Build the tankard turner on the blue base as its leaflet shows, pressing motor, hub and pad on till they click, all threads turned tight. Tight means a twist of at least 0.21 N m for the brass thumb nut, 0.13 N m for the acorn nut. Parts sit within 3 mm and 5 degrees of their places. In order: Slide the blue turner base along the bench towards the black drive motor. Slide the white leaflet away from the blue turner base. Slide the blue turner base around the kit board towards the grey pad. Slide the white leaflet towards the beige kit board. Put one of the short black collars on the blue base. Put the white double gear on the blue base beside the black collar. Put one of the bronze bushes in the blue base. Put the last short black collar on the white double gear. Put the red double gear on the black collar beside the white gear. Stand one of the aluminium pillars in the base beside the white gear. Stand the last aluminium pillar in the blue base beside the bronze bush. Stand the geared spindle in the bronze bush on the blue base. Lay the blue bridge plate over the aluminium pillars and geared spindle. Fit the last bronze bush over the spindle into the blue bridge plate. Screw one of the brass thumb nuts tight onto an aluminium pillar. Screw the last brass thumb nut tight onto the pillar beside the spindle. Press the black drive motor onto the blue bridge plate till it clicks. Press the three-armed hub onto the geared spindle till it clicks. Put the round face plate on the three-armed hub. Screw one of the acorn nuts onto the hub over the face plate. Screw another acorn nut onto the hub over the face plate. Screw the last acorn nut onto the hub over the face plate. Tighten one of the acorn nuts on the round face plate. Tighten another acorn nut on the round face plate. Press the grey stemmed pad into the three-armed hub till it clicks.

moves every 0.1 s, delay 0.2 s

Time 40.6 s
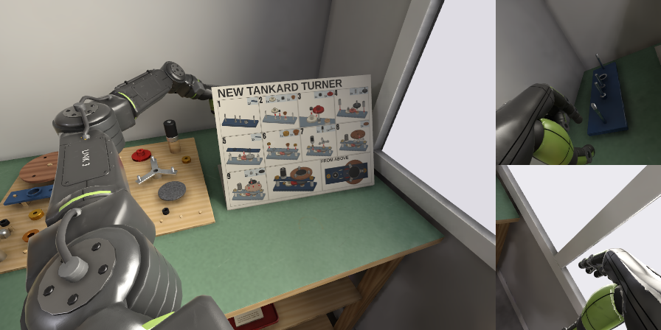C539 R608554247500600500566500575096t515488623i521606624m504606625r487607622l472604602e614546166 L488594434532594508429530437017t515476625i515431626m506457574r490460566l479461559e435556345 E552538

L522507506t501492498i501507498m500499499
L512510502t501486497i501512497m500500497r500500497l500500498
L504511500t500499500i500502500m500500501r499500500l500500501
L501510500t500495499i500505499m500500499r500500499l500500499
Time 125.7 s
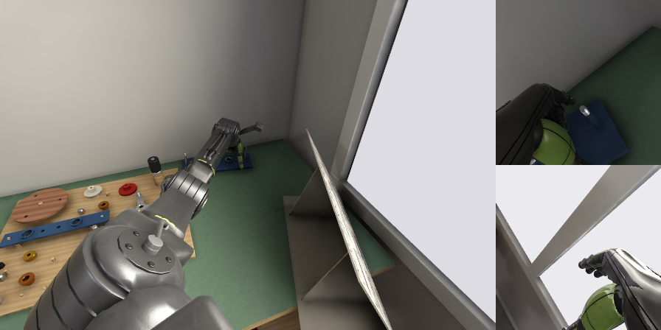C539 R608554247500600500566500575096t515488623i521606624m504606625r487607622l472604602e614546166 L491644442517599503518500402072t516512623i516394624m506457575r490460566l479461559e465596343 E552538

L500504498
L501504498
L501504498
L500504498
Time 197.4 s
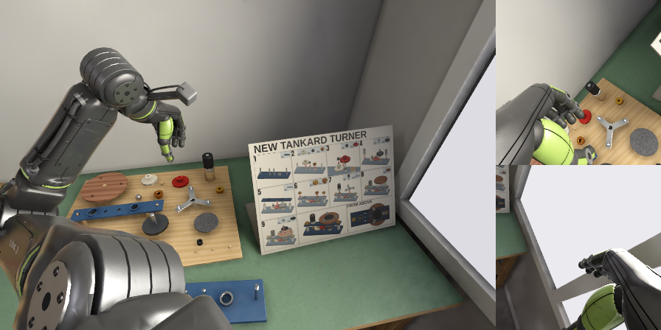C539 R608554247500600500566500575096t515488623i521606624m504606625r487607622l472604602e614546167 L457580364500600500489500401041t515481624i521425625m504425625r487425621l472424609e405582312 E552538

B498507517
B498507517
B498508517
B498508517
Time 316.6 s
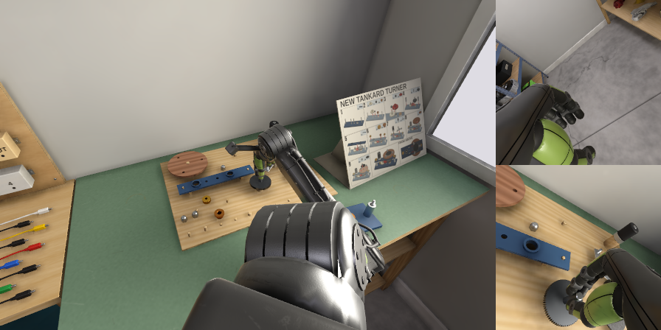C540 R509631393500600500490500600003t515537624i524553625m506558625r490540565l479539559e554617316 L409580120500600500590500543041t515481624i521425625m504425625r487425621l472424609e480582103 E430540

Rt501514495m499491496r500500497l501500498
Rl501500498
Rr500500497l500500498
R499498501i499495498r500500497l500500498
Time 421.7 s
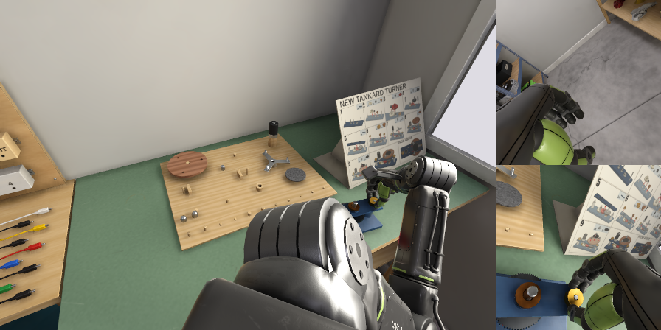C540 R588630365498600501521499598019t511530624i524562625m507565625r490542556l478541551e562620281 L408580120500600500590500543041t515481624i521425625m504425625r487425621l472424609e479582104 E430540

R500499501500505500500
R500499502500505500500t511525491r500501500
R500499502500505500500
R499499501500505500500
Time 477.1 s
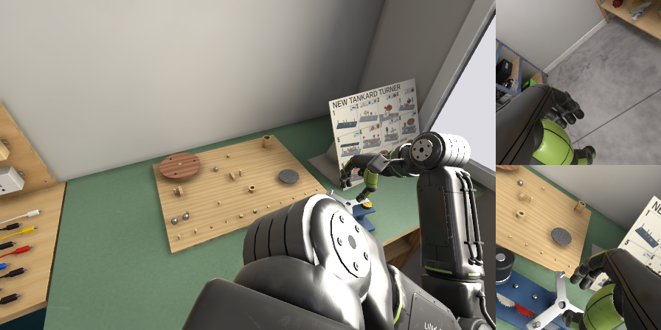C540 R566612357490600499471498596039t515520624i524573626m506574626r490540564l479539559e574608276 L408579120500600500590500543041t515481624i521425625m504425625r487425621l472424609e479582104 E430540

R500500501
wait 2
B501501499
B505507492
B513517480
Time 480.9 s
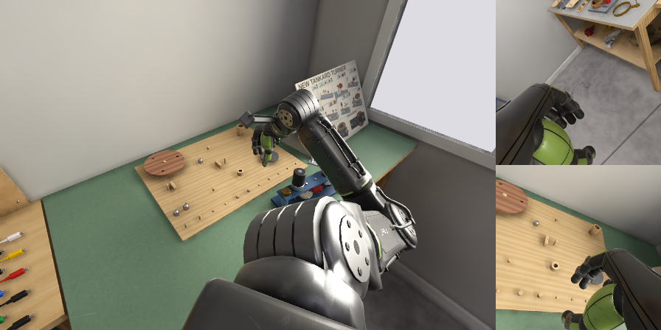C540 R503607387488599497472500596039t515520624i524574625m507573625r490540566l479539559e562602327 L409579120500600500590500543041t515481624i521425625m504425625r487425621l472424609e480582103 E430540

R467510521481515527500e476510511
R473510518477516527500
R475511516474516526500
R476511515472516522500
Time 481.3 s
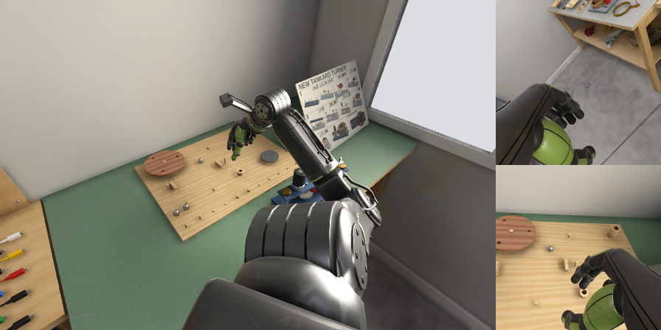C541 R485611397454586479488517598039t515520624i524574625m507573625r490540566l479539559e551605333 L409579120500600500590500543041t515481624i521425625m504425625r487425621l472424609e480582103 E430540

R477511514470516518500
R476510514468517514500
R476511513467517510500
R476511513468518504500
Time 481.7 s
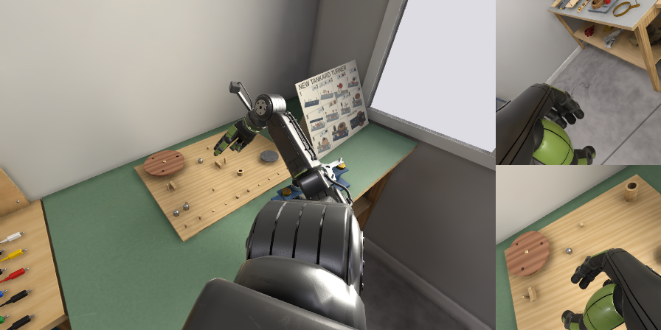C541 R473615402424554463500556583039t515520624i524574625m507573625r490540566l479539559e540606338 L409579120500600500590500543041t515481624i521425625m504425625r487425621l472424609e480582103 E430540

R476510512469520499500
R477509511472522493500
R477509510475524489500
R478507508480526486500
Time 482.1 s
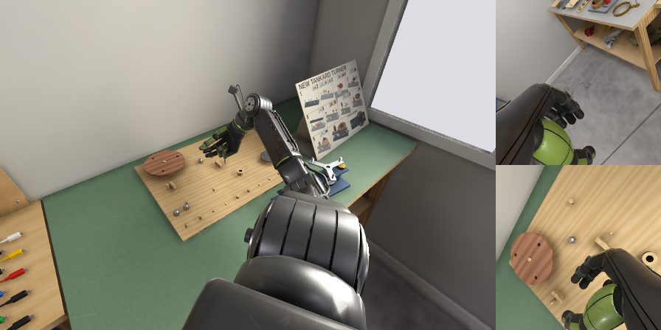C541 R462619408412533466516588544039t515520624i524574625m507573625r490540566l479539559e529601346 L409579120500600500590500543041t515481624i521425625m504425625r487425621l472424609e480582103 E430540

R478507507484528485500
R480506507489529485500
R480506506493531485500
R479507505496532485500
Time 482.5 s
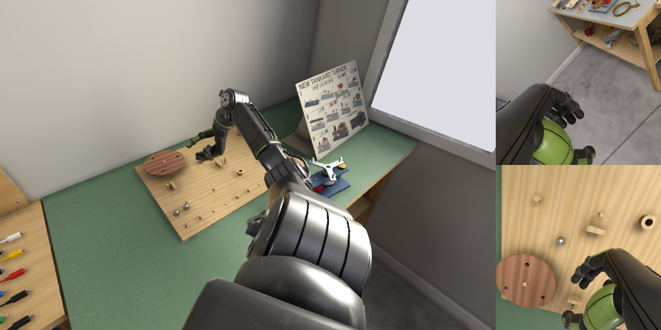C541 R452623412411545490544589507039t515520624i524574625m507573625r490540566l479539559e519596350 L409579120500600500590500543041t515481624i521425625m504425625r487425621l472424609e480582103 E430540

R479510505499531487500
R481518505500523491500
R485524505501514495500
R492522503
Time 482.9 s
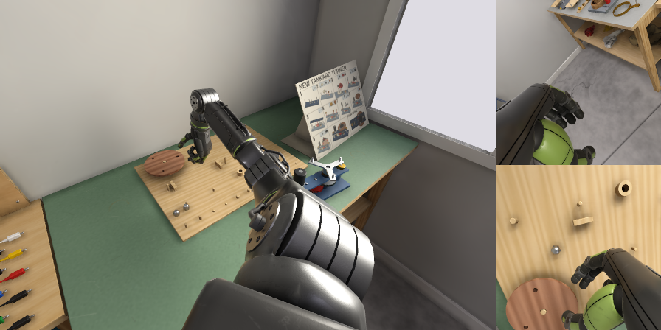C541 R444628416426562525559578479039t515520624i524574625m507573625r490540566l479539559e507596350 L409579120500600500590500543041t515481624i521425625m504425625r487425621l472424609e480582103 E430540

R498517501500502500500
R501509500
hold
hold
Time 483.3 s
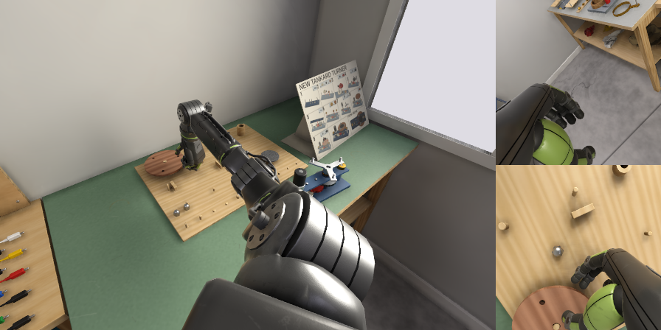C541 R441637417430564531559576474039t515520624i524574625m507573625r490540566l479539559e504598349 L409579120500600500590500543041t515481624i521425625m504425625r487425621l472424609e480582103 E430540

hold
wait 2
R501498499
hold
R501499499
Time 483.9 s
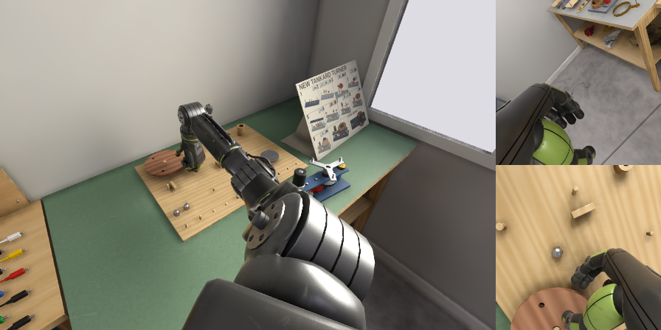C541 R441637417430564531559577474039t515520624i524574625m507573625r490540566l479539559e504598349 L409579120500600500590500543041t515481624i521425625m504425625r487425621l472424609e480582103 E430540

R501499499
hold
hold
R500500499
R498501497
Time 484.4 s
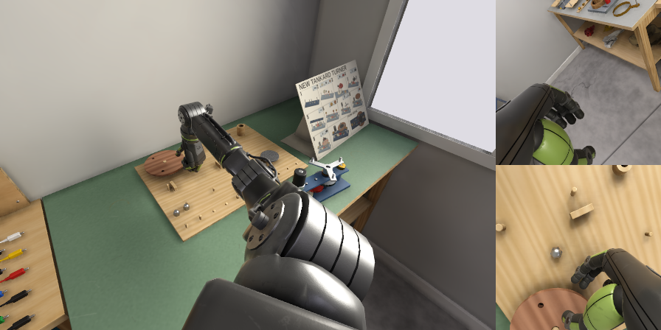C541 R441637417430564531559577474039t515520624i524574625m507573625r490540566l479539559e504598349 L409579120500600500590500543041t515481624i521425625m504425625r487425621l472424609e480582103 E430540

R497501495
R497501495
R498501495
R497501496
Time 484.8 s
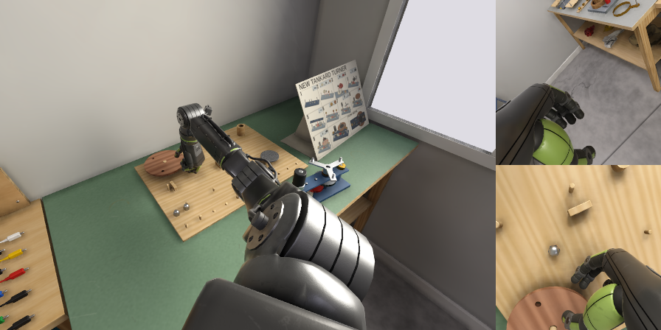C541 R440638415430564531559577474039t515520624i524574625m507573625r490540566l479539559e504599348 L409579120500600500590500543041t515481624i521425625m504425625r487425621l472424609e480582103 E430540

R496501497
R496501497501499500500
R496501497
R496501498500500500500
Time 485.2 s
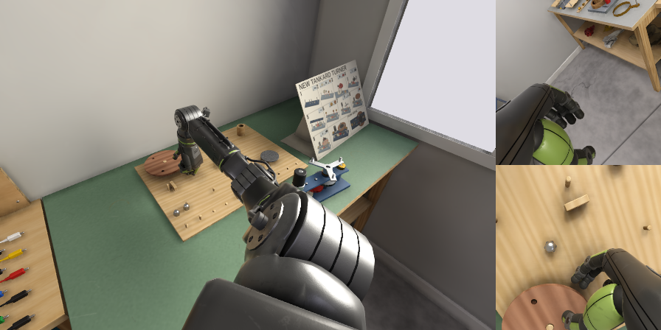C541 R439639414430564531559577474039t515520624i524574625m507573625r490540566l479539559e504600348 L409579120500600500590500543041t515481624i521425625m504425625r487425621l472424609e480582103 E430540

R495500501
R495499502
R495498502
R495499502
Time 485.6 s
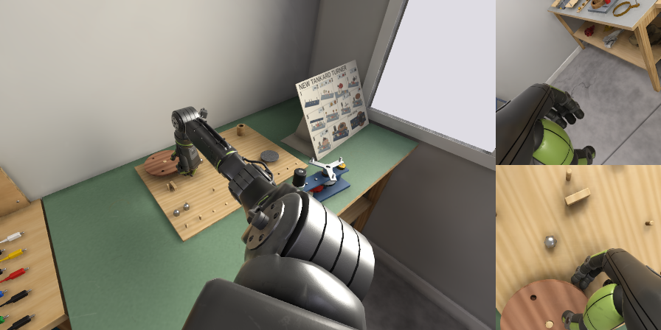C541 R437639414430564531559577474039t515520624i524574625m507573625r490540566l479539559e502600348 L409579120500600500590500543041t515481624i521425625m504425625r487425621l472424609e480582103 E430540

R495499502
R496499502
R496499502
R498499501
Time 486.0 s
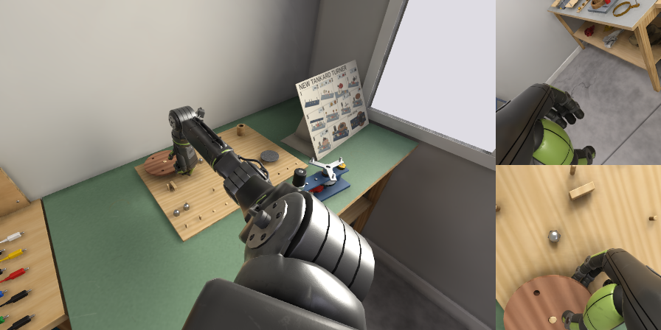C541 R434639415430564531559577475039t515520624i524574625m507574625r490540566l479539559e499598348 L409579120500600500590500543041t515481624i521425625m504425625r487425621l472424609e480582103 E430540

hold
hold
R501499499501500503500t500504500i500497500m500497500
R502499499503500506500t500505500i500495500m500496500
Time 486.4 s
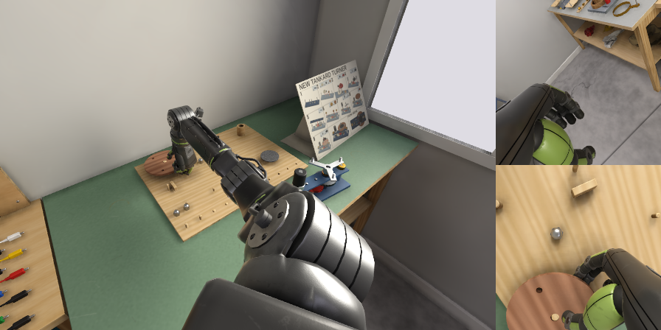C541 R434639415430564531559577475039t515520624i524574625m507574625r490540566l479539559e498598348 L409579120500600500590500543041t515481624i521425625m504425625r487425621l472424609e480582103 E430540

R504499499504500508500t500505500e520511497
R504498499504500508500t500504500i500495500m500496500
R503498499504500509500t500504500i500495500m500496500
R503499498504500509500t500504500i500495500m500496500
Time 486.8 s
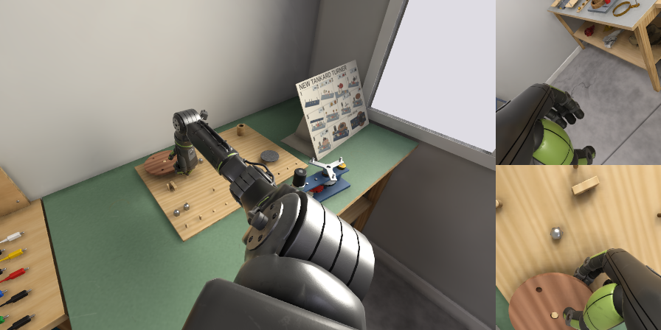C541 R435638415424555534551583478029t515525624i524569625m507569625r490540566l479539559e505602346 L409579120500600500590500543041t515481624i521425625m504425625r487425621l472424609e480582103 E430540

R503499498504500509500t500504500i500495500m500496500
R502499499504500509500t500504500i500495500m500496500
R502499499503499508500t500504500i500495500m500496500
R502499498503499507500t500504500i500494500m500496500
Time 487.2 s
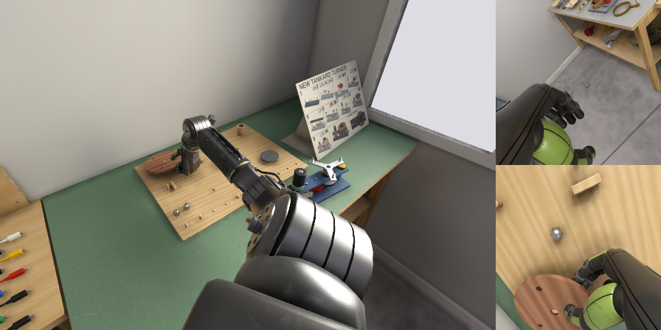C541 R435638415417542537539591483019t515530624i524564626m507564625r490540566l479539559e511607343 L409579120500600500590500543041t515481624i521425625m504425625r487425621l472424609e480582103 E430540

R502499499503500506500t500504500i500494500m500496501
R501499499502500505500t500504500i500494500m500496501
Rt500504500i500494500m500495500
Rt500504500i500495500m500494500
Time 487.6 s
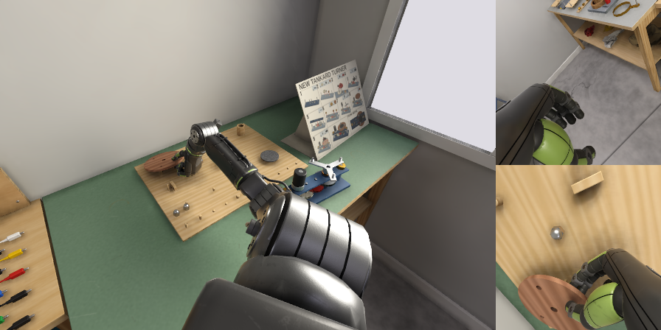C541 R436637414414533538530594487009t515534624i524557626m507559626r490540566l479539559e515610341 L409579120500600500590500543041t515481624i521425625m504425625r487425621l472424609e480582103 E430540

Rt500499500i499499499m500494500
Rt500501500i499498499m500499500
Rt501515495i498491497m499495497r500500499l500500499
Rt503530487i497484494m499490493r500500497l500500497
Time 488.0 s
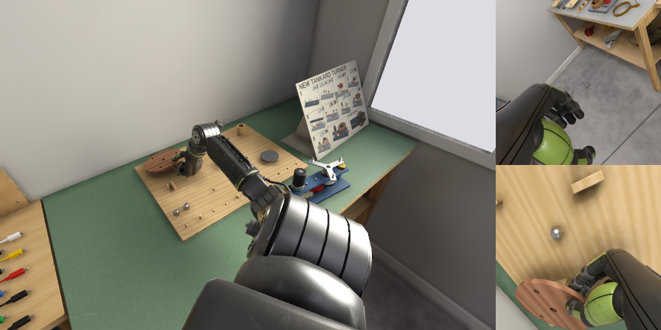C541 R436637414413532538530595487006t515534625i524555626m507554626r490540566l479539559e515610340 L409579120500600500590500543041t515481624i521425625m504425625r487425621l472424609e480582103 E430540

R501499500t505537481i495480491m498485490l501500497
Rm498484490r500500497
R501499500501500500500t507534482m497483490r500500498l501501498
Rm495482490
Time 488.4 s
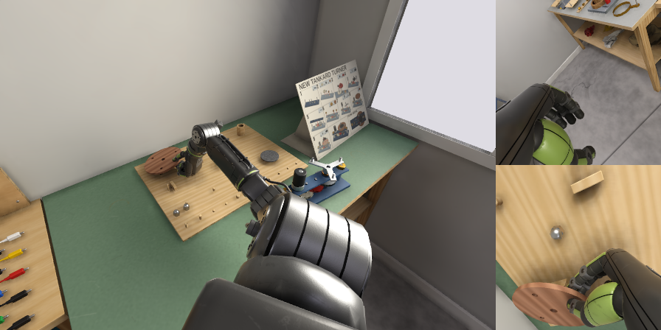C541 R436637414413533538530595487001t515538624i526553626m510555625r490540563l479539557e515610340 L409579120500600500590500543041t515481624i521425625m504425625r487425621l472424609e480582103 E430540

hold
Rt508534483
hold
hold
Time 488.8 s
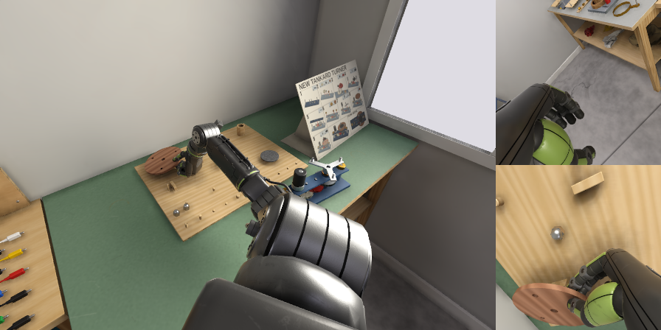C541 R436637414413532538530595488001t514538624i526553626m507555625r490540561l479540555e515611340 L409579120500600500590500543041t515481624i521425625m504425625r487425621l472424609e480582103 E430540

hold
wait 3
R499498499501500503500
R499496499502500505500
R500496500502500506500
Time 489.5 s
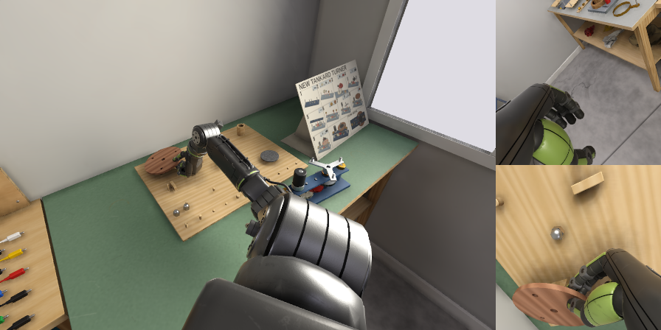C541 R436637414413531538528595488001t515538624i526553626m507555625r490540561l479540555e515611340 L409579120500600500590500543041t515481624i521425625m504425625r487425621l472424609e480582103 E430540

R501494500503500507500
R500493499503500508500
R500491499503500508500
R500486500505500510500
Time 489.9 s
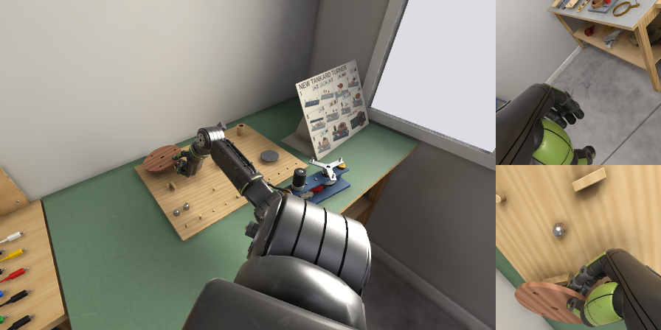C541 R436635414410520539518598491001t515537624i526553626m507555625r490540561l479540555e517614337 L409579120500600500590500543041t515481624i521425625m504425625r487425621l472424609e480582103 E430540

R501481500505500511500
R501481500504500510500
R500484500504500508500e506503496
R500491499
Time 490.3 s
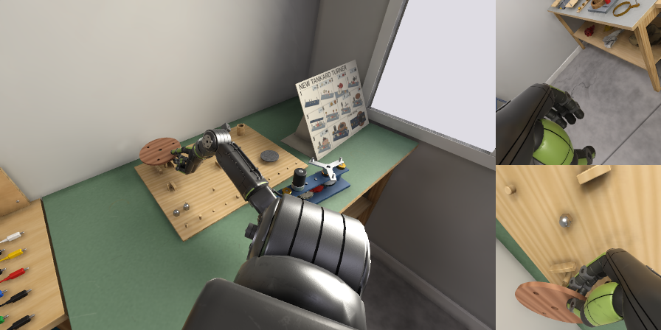C541 R436627414409505540504600498001t515537624i526553626m507554625r490540561l479540555e519616334 L409579120500600500590500543041t515481624i521425625m504425625r487425621l472424609e480582103 E430540

hold
R500499500500500501500
hold
R501498500
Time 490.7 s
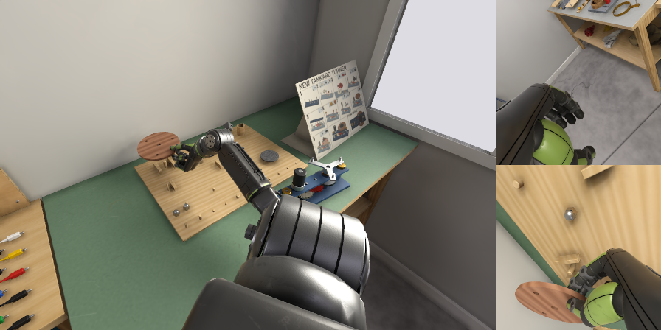C541 R436625414409500541500600500001t515537624i526553626m507554625r490540561l479540555e521617334 L409579120500600500590500543041t515481624i521425625m504425625r487425621l472424609e480582103 E430540

R509495498
R519492496
R531488493499501500500
R541483491
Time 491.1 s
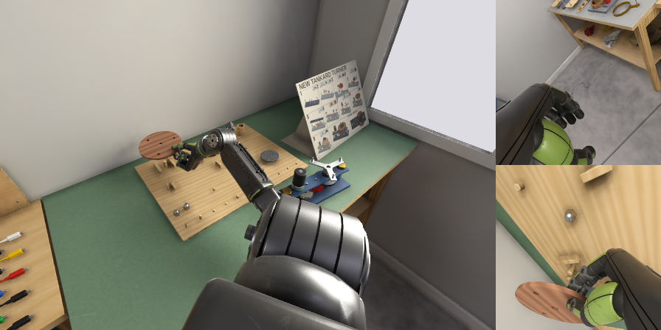C541 R440623414409500541500600499001t515537624i526553626m507554625r490540561l479540555e524617333 L409579120500600500590500543041t515481624i521425625m504425625r487425621l472424609e480582103 E430540

R547481490499501500500
R550480489
R550480489499501501500
R550480490
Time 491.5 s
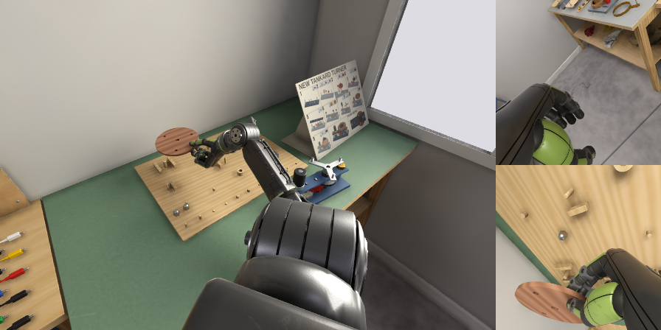C541 R460616410409501542500600498001t515537624i526553626m507554625r490540561l479540555e536618328 L409579120500600500590500543041t515481624i521425625m504425625r487425621l472424609e480582103 E430540

R551480490499501500500e528496487
R551481489499502500500
R553483489
R553486489499501500500
